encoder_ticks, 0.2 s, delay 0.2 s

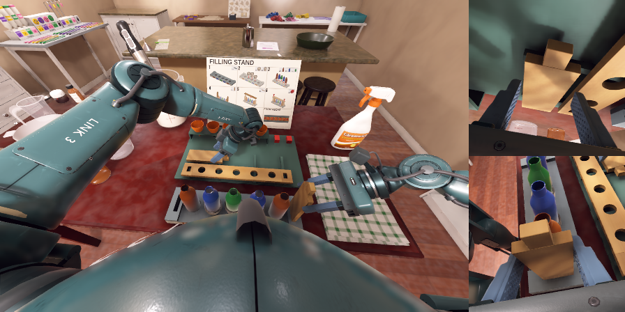R joints 83 83 -104 132 -57 41 -67, 300 -159 143, 0 79 -62, 100 0 0, 55. L joints 93 -2 -129 65 -86 91 -26, 506 116 50, -1 61 -79, -100 0 0, 60. Torso joints 491. Base. Head 5 50. Camera 106 7 515, 64 6 -76, 9 -100 0
2992,2998,862,3554,1404,2519,1282,55,3109,2022,586,2782,1074,3080,1757,60,491,0,0,2048,2105,2614

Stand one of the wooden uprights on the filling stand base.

2973,2991,854,3543,1408,2504,1256,47,3109,2022,586,2782,1074,3080,1757,60,491,0,0,2048,2105,2613
